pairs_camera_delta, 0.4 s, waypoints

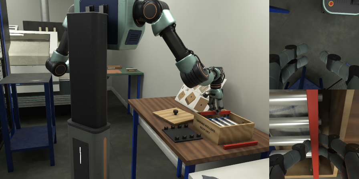R 481 130 1225, 13 95 29, -33 -24 91, 5, tips 0 -11 145, 12 12 146, -12 12 147. L -252 15 1496, -3 97 24, -54 19 -82, 18, tips 0 18 145, 12 -17 147, -12 -17 147. Base. Camera 525, 3 -97 -24

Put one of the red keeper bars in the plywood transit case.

R: position x=-3 y=+18 z=+5 rotation rx=+0.6 ry=+0.5 rz=-2.0 grip=-5 thumb thumb_x=+0 thumb_y=+30 thumb_z=-19 index index_x=+0 index_y=-25 index_z=-14 middle middle_x=+0 middle_y=-27 middle_z=-14 | L: position x=+0 y=+0 z=+0 grip=+1 thumb thumb_x=+0 thumb_y=+0 thumb_z=+0 index index_x=+0 index_y=+0 index_z=+0 middle middle_x=+0 middle_y=+0 middle_z=+0 | base forward=+0 left=+0 turn_left=+0.0
